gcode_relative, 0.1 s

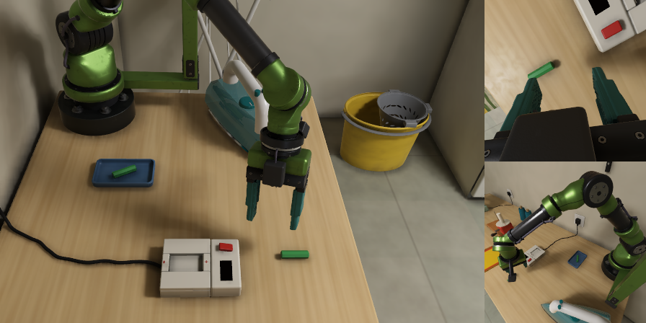R 394 366 80, 29 -3 -96, -34 -94 -8, 64. Camera 936 247 681, -75 8 -66, 5 100 6

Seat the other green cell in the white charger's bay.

G91 G1 X8.5 Y12.7 Z-1.6 A-1.8 B-1.4 C5.7 S64.3
